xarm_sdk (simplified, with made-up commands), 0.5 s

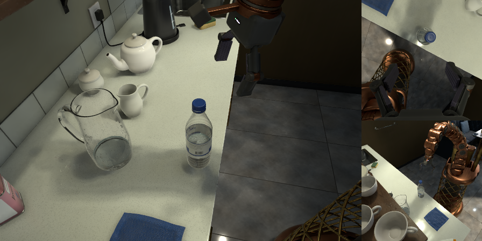R 496 -218 302, 19 -9 -98, 17 -98 12, 90. Camera 629 157 584, -6 -69 -72, -99 13 -5
arm.set_servo_cartesian([496.2, -218.3, 301.9, 172.8, -9.6, 10.9])
arm.set_gripper_position(797)

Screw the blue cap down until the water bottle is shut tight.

finish()
